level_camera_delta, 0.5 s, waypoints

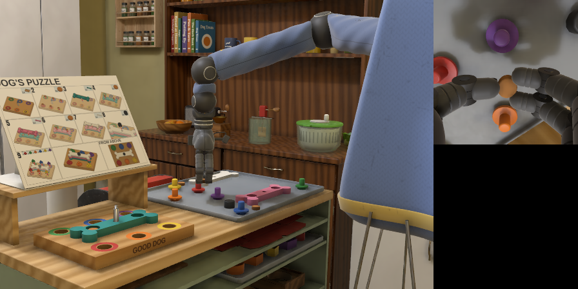R -39 393 1720, 0 100 1, 10 1 -100, 11, tips 0 -18 158, 15 16 159, -15 15 160. Base. Camera 1338, 0 15 99, 100 -1 0

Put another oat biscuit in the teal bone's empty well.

R415490317499498500489t500503499i500496498m500497499 B500500500
